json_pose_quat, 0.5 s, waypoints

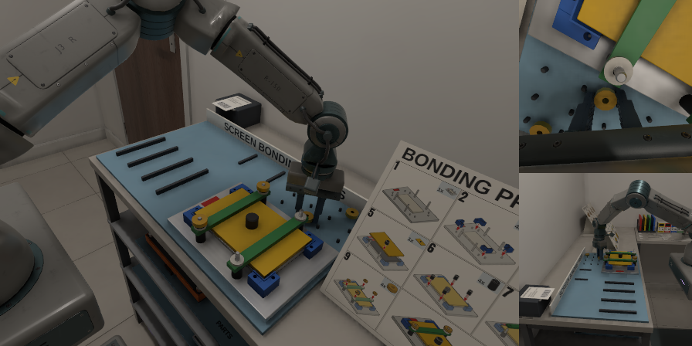R 594 -195 850, 0 1 -100, -52 85 0, 29. Base. Camera 121 -455 1323, 62 54 -58, 69 -72 7
{"arm": {"position": [0.594, -0.195, 0.850], "rotation": [0.001, -0.272, 0.962, 0.003], "gripper": 0.029}, "base": [0.000, 0.000, 0.000]}

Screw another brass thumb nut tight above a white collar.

{"arm": {"position": [0.589, -0.195, 0.924], "rotation": [0.001, -0.491, 0.871, 0.002], "gripper": 0.024}}
